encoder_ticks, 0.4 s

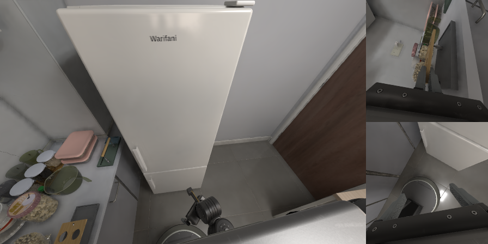R joints -27 0 -25 118 7 -76 -27, 261 -81 202, 23 26 -94, 64 -76 -5, 110. L joints -38 8 -17 82 69 22 -45, 184 444 221, 75 66 -6, 1 -9 -100, 8. Torso joints 926. Base. Camera 131 -15 976, 70 -14 -70, -19 -98 0
1742,2044,1768,3392,2132,1188,1745,110,1613,2142,1850,2983,2829,2298,1534,8,926,0,0,2048

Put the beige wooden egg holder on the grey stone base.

1742,2043,1769,3392,2131,1188,1745,110,1617,2140,1853,2975,2823,2296,1545,0,926,0,0,2048
